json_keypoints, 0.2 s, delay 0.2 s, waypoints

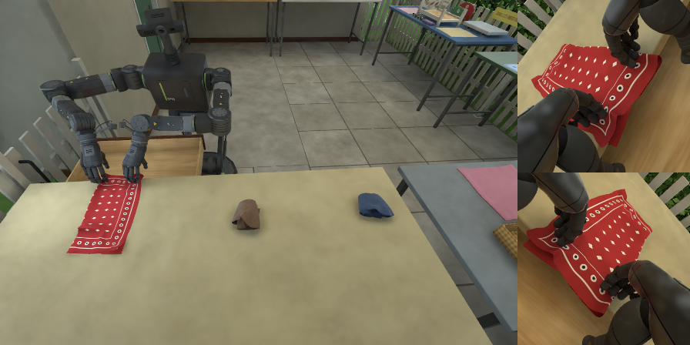R 551 -226 143, -3 -2 -100, 94 33 -4, 66, tips 15 6 124, 21 87 125, 4 87 125, -13 88 122, -27 90 109. L 541 -90 141, -3 2 -100, -92 39 3, 66, tips 15 -6 125, 21 -87 126, 4 -87 125, -12 -88 122, -28 -90 109. Base. Camera 1242 434 902, -69 -1 -72, -3 100 2
{"right": {"points": [555.5, -224.4, 262.5, 511.1, -240.5, 144.2, 591.9, -212.2, 141.0], "thumb": [15.2, 6.4, 124.4], "index": [21.1, 87.2, 125.4], "middle": [3.7, 87.0, 125.0], "ring": [-12.7, 87.9, 121.9], "little": [-27.3, 90.0, 108.9]}, "left": {"points": [544.6, -91.9, 261.4, 501.9, -73.5, 142.8, 580.7, -106.7, 140.1], "thumb": [15.2, -6.3, 124.8], "index": [21.0, -86.9, 125.7], "middle": [3.6, -86.8, 125.2], "ring": [-12.5, -88.0, 121.7], "little": [-27.6, -89.6, 109.1]}, "base": [0.0, 0.0, 0.000]}

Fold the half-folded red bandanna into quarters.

{"right": {"points": [555.8, -225.3, 258.0, 511.5, -240.6, 139.4, 593.1, -212.1, 136.7], "thumb": [15.3, 6.2, 124.4], "index": [21.1, 87.3, 125.4], "middle": [3.8, 87.1, 125.0], "ring": [-12.4, 87.4, 121.9], "little": [-27.2, 90.1, 109.2]}, "left": {"points": [545.0, -90.1, 258.2, 502.5, -72.4, 139.3, 581.6, -105.6, 137.1], "thumb": [14.9, -5.5, 124.9], "index": [21.0, -88.0, 124.7], "middle": [4.6, -87.9, 125.2], "ring": [-12.5, -87.4, 121.7], "little": [-27.3, -89.5, 109.6]}, "base": [0.0, 0.2, 0.000]}
